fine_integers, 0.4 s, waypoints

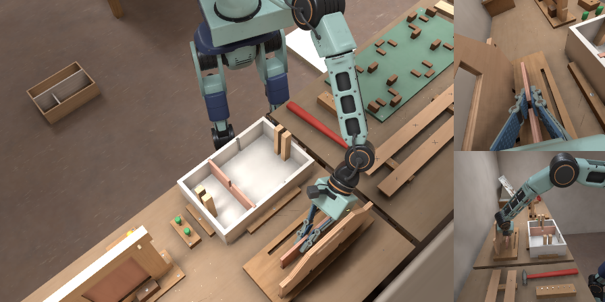R 742 -48 65, 33 -58 -74, -91 -41 -9, 9. Base. Camera 1049 -236 1092, -53 6 -84, 27 96 -10
74152,-4780,6498,22175,-14784,9213,853,0,0,0

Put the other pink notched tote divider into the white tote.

72018,-5717,12584,23197,-13583,9160,0,-5,-6,0
